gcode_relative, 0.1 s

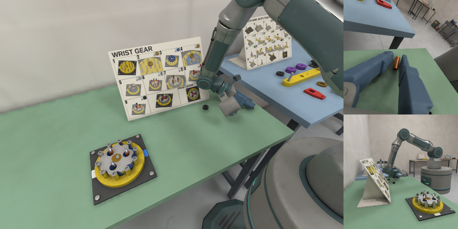R 364 -262 22, -74 -49 -46, -63 75 21, 19. Camera 175 368 499, 57 -45 -69, -65 -76 -4

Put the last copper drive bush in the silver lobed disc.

G91 G1 X0.0 Y0.0 Z0.0 A-0.2 B-0.1 C0.0 S19.8
